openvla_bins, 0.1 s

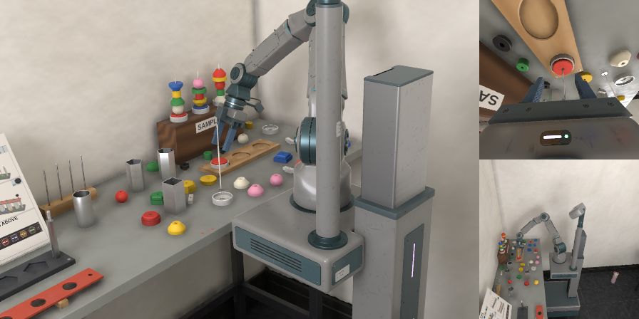R -59 -49 1964, -32 93 16, 49 31 -82, 63. Base. Camera 789, -5 -92 -39

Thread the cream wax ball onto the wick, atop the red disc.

132 123 139 127 139 135 145 128 128 128
